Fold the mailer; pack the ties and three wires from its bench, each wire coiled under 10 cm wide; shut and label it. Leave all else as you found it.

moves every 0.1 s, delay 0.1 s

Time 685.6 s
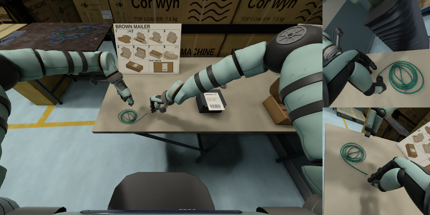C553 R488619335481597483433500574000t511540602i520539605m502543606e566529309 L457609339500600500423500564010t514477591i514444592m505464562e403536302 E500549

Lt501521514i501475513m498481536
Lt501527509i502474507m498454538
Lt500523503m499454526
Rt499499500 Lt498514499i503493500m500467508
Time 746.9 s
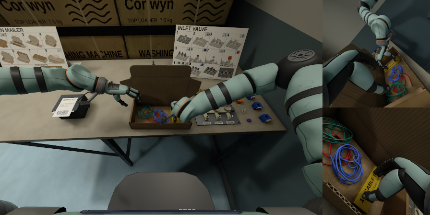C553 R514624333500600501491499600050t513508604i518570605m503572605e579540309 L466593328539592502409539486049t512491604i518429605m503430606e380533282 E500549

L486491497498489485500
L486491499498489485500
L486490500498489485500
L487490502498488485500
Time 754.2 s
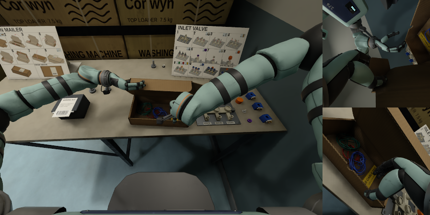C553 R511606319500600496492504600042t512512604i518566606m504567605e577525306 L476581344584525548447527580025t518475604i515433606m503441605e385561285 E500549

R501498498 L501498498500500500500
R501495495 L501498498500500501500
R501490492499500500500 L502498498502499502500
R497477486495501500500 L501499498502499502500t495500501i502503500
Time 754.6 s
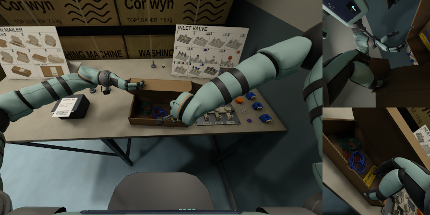C553 R511605318500600496492504600042t512512604i518566606m504567605e577524306 L476581344584525548447527580026t518476604i516434605m503440605e385561285 E500549

R492462481491502500500 L501499498501500502500t495499500i502504500m500501500
R490453486489502499500
R490449494488502499500
R490448504488502499500 Lt495501500
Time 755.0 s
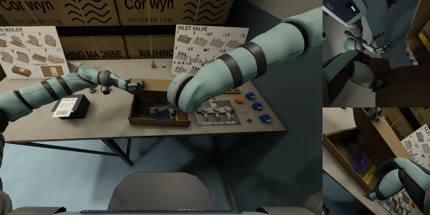C553 R507589312501599483495517598042t512512604i518566606m504567605e577512302 L476581344584525548446526580025t518475604i516434606m503441605e385561285 E500549

R491449512488502500500 Li502503499m500499500
R492453522488502500500 Lt495502500
R493460532488501500500 Lt495502501i502503500
R495473541489501500500 Lt495501500
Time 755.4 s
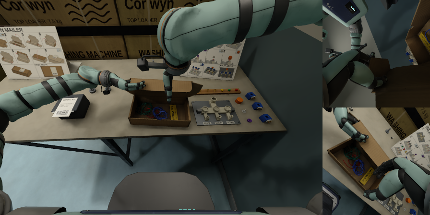C553 R503568319501594466498534594042t512512604i518566606m504567605e576502297 L476581344584525548446526580026t518476604i516434605m503441605e385561286 E500549

R498486548489502499500 Lt495498500i502505500m500501500
R500500550491502499500 Lt495499500
R501512548495501500500 Lt495500500i502504500
R502527535498501500500 Lt495501500
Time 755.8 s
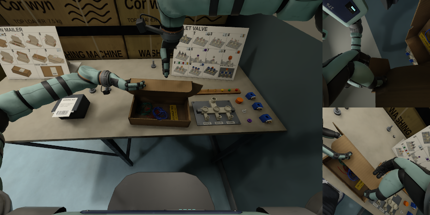C553 R502563339500587451499549587042t512512604i518566606m504567605e568507301 L476581344584525548446527580025t518475604i516434605m503441605e385561285 E500549

R502541518t500502500i500498500m500498500 Lm500499500
R502538505504500500500t500503500m500499500 Lt495502501i502503500
R502525497508500500500t501511499i500493499m500497499 Li501503500
R502512496510500500500t500503500i500497500m500496500 L501497499496498499500t495503501i502503500
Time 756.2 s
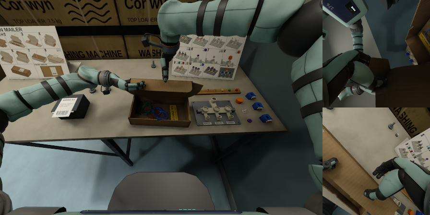C553 R502578347500588452500548588039t512514604i518565606m504566605e564517306 L476581344584525548447527580025t518475604i516434606m503441605e385561285 E500549

R501504498511500501500t501508499i500494499 L501496499489496495500t495506500m500498500
R501500499508500501500t501510498i500492498m500495499 L501496499486495493500t495508500m500497500
R501501498503500500500t500499500i500501500m500499500 L501495499486495492500t496508500i501503500
Rt499498501 L501495499485495491500t495507500
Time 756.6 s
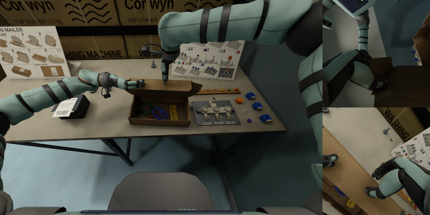C553 R502580347499593463500537593027t514519604i518557604m504561605e568517306 L476580344584526548446544571030t516480604i517436606m503438605e384563284 E500549

Rt499496501m500502501 L501495500485495492500t495506500
L501495500485495492500t494505501
L500495499486495492500t494505501
Rt498499500 L486494494491496495500t493504501
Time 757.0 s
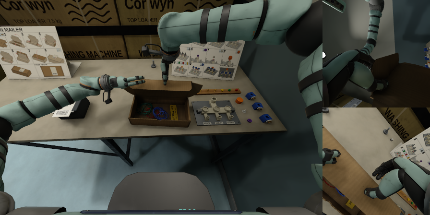C553 R502580347500593463500537593034t513516604i518562605m504562605e568517306 L476579344584526548448566554034t515484604i518438606m503437605e383568282 E500549

L467493488497498498500
R501501498t498501500 L455494485
Rt498503500 L452494486t497498499
L468495490t501497499
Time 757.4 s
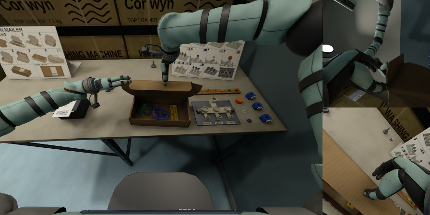C553 R502580347500593463500537593036t513513605i518562605m504562605e568517306 L461576340583526549449571549038t509488605i518438606m503437605e376565273 E500549

Rt499504500 L489498496t503497500
hold
Rt500505500 Lt502498500
hold
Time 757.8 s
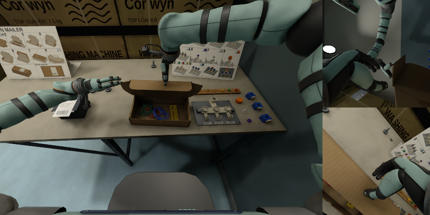C553 R502580347500593463500537593036t513513605i518562605m504562605e568517306 L455576338583526549449571549035t511485605i518438606m503437605e373563269 E500549

Rt499506500 Lt501499500
Rt499507499 L501498498
hold
Rt499507499 L501498499
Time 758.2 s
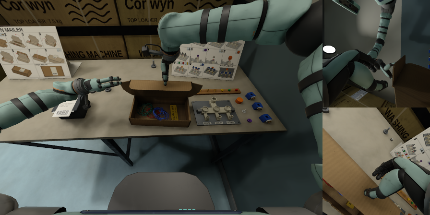C553 R502580347500593463500537593035t513515605i518562605m504562605e568517306 L455576338583526549449571549034t512484605i518438606m503437605e373563269 E500549

hold
Rt499506499
hold
R502501499501501500500t500504499m500499500
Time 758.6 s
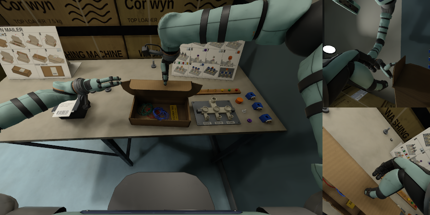C553 R502580347500593463500537593033t513516605i518562605m504562605e568517306 L455576338583526549449571549033t512484605i518438606m503437605e373562268 E500549

R502502498503503500500t500508499i500496500m500497500
R501503499505504500500t501514497i500492498m500495498
R501503501508502499500t502521495i500487497m500493498
R501504503511501499500t502516497i500492499m500496499
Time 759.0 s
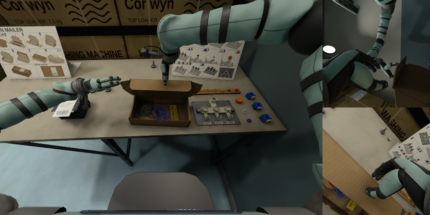C553 R502581347498595468503532595025t512520604i518557604m504559604e568516306 L455576338583526549449571549033t512484605i518438606m503437605e373562269 E500549

R502506506510500500500t502509498i500498500m500499500
R502507507508500500500t501504500i500501501m500502501
R502508506508500499500i500502500
R502508505509500499500t501503500i500501500
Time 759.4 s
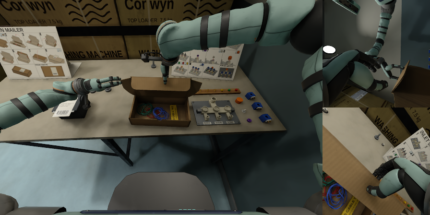C553 R502582351499598481504519598021t512523604i518555605m504557604e568516306 L455576338583526549449571549033t512484605i518438606m503437605e373562269 E500549

R501507504507500500500
R502507503504500500500
R502507503
R502507502
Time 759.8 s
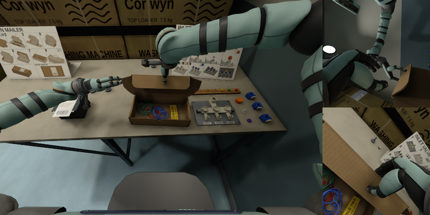C553 R502584353499599489504511599022t512523604i518557605m504558605e568516306 L455576338583526549449571549033t512484605i518438606m503437605e373562269 E500549

R501506502
R501504501502500500500
R502503501505500500500
R502502500506500500500
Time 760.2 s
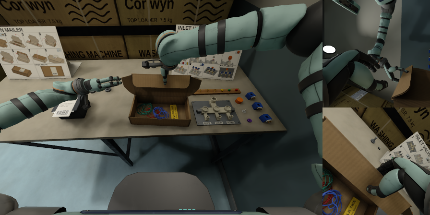C553 R502585354499600492504508600022t512523604i518557605m504558605e568517306 L455576338583526549449571549033t512484605i518438606m503437605e373562269 E500549

R501502499
hold
hold
hold
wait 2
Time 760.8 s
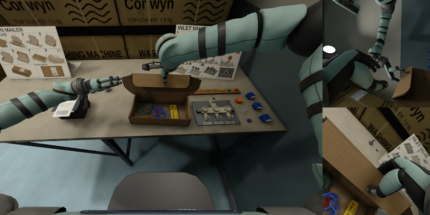C553 R502586354499600496504504600022t512523604i518557605m504558605e568517306 L455576338583526549449571549033t512484605i518438606m503437605e373562269 E500549

hold
Rt500501500i500499500 L499499503493498498500t500504500i500496500m500496500
Rt500501500i500499500 L497501507486496497500
R501499499496500500500t500499500i500501500m500501500 L496501509483495496500
R501496499492500500500t500498500i500502500m500502500 L496501509483495496500
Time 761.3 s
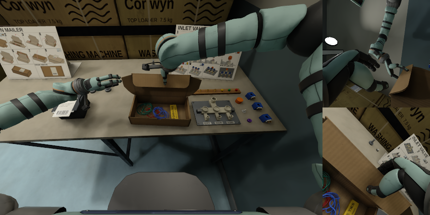C553 R502586354499600495504505600023t512523604i518558605m504558605e568517306 L453576340583530548450578537039t512487605i518435606m503434605e373562268 E500549

R501495500490500500500t500498500i500503500m500503500 L496501509483495496500
R501494500490500500500t500501500i500499500m500501500 L496501508484495497500
R501493499488501500500t500498500i500503500m500503500 L496501508484495497500e499494501
R501491499486501500500 L496501508484495496500
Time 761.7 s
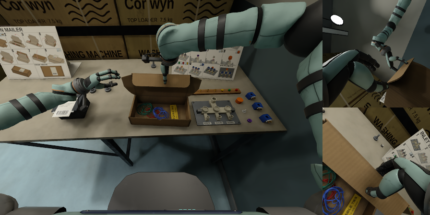C553 R502583353499598480504520598030t512518604i518561605m503561605e567517306 L451578344581537545453587512041t512487605i518434606m503433605e372562268 E500549

R501492500487500501500t501496500i500505500m500505500 L496501509483495496500
R502494500488499501500t501496500i500505500 L496501509483495497500
R502496500489500501500i500503500m500502500 L496501508484495497500
R502496501489500501500t501498500i500501500 L496501508484494496500
